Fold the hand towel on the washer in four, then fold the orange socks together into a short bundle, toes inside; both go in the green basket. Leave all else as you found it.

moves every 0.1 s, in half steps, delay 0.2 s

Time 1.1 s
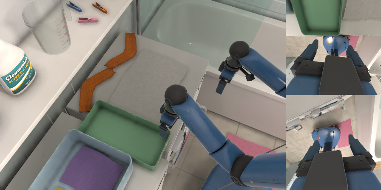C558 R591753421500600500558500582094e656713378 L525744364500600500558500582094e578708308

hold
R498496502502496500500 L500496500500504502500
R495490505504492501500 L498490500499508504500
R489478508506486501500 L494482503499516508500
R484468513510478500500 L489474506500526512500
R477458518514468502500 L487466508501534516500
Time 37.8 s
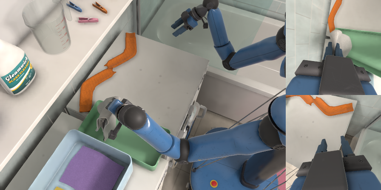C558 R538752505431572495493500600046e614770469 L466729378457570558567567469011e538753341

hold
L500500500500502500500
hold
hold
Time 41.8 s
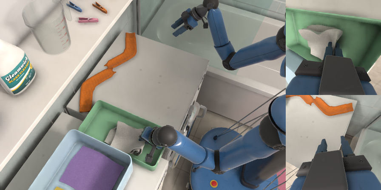C558 R538752505431572495493500600046e614770469 L498776363462587530578548460011e578778338

L502502500500500498500
L500500500
hold
L500500500500500500529
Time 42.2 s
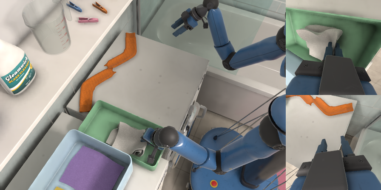C558 R538752505431572495493500600046e614770469 L499777362463588530579547460011e580779338

hold
hold
hold
hold
hold
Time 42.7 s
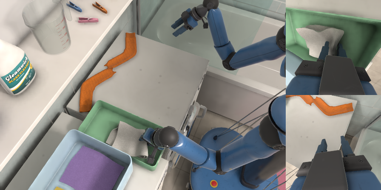C558 R538752505431572495493500600046e614770469 L499777362463588530579547460037e580779338

L502498500500500500510
L506494497501500506500
L507490495502500512500
L511478494502500512500
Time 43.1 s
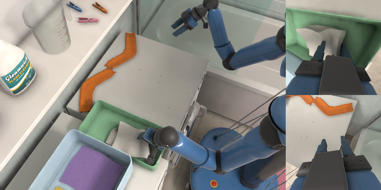C558 R538752505431572495493500600046e614770469 L500777362463588530578547460050e580779338

L510464496502500512500
L500450502502498512500
L489436510506496511500
L477426522516494510500
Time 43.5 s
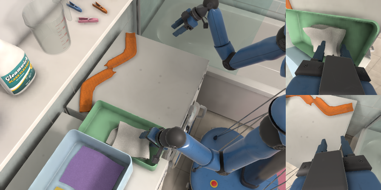C558 R538752505431572495493500600046e614770469 L501771361454583531574555461050e584780337

L469422531524490508500
L462422541527486504500
L458430551530484497496
L456452564530480487500
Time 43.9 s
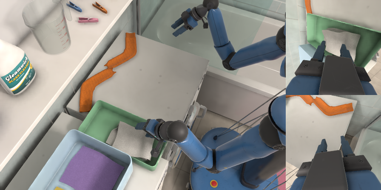C558 R538752505431572495493500600046e614770469 L496755367447575539572564473050e574777338

L456476576527476479493
L457494586524474474500
L458504590524474472500
L458508590522472472500
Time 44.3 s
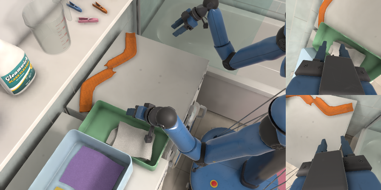C558 R538752505431572495493500600046e614770469 L486746382449573545581558499043e561771344

L458510590520470472495
L458510592520470476500
L458510592519470481500
L462514591519472483500
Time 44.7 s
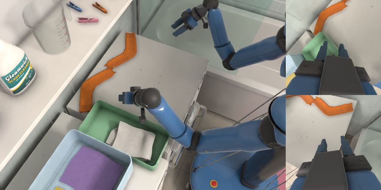C558 R538752505431572495493500600046e614770469 L477748402455576547589537526038e553764354

L466522591518474487500
L469532586515476490500
L475542585511480492500
L477548585509482494500
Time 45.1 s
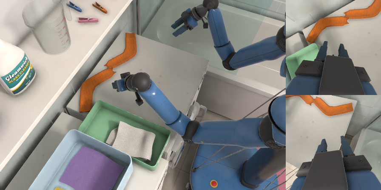C558 R538752505431572495493500600046e614770469 L468753425454575548584519550038e550757366

L479552584509482494500
L481552584509484494500
L481552582507484495500
L480550578507484495500
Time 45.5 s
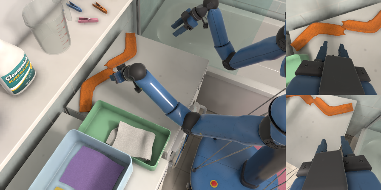C558 R538752505431572495493500600046e614770469 L464762442453575547578512561038e550754372

L483546572508484497500
L489534555506488497500
L493522534504494497500
L496510513
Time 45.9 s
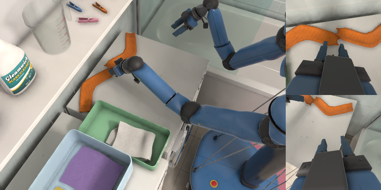C558 R538752506431572495493500600046e614770469 L460773459450574545571505571038e549747381

hold
hold
hold
L494506503
